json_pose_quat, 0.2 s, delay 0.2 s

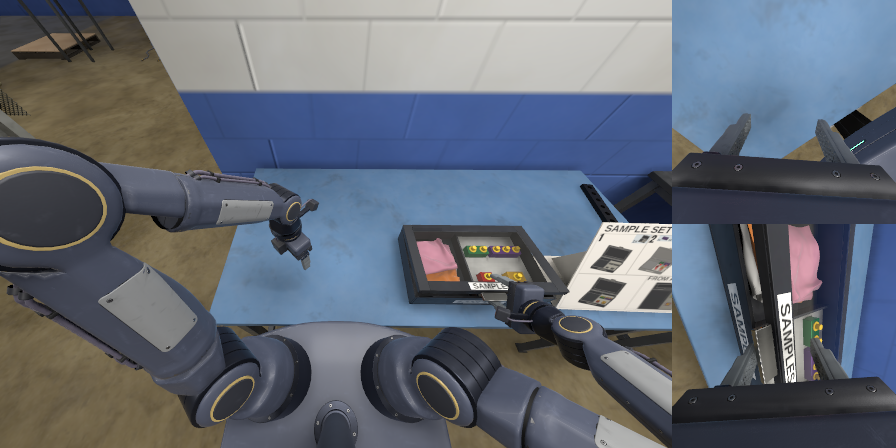R 258 -446 125, 68 0 -73, 73 0 68, 64. L 344 113 170, 0 0 -100, -71 -70 0, 80. Base. Head 0 54. Camera 43 -2 742, 58 0 -81, 0 -100 0
{"right": {"position": [0.258, -0.446, 0.125], "rotation": [0.260, 0.659, 0.656, 0.259], "gripper": 0.064}, "left": {"position": [0.344, 0.113, 0.170], "rotation": [0.002, 0.922, -0.386, 0.000], "gripper": 0.080}, "base": [0.000, 0.000, 0.000], "head": [0.000, 0.949]}

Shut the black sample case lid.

{"right": {"position": [0.256, -0.446, 0.110], "rotation": [0.262, 0.659, 0.655, 0.261]}, "head": [-0.002, 0.948]}
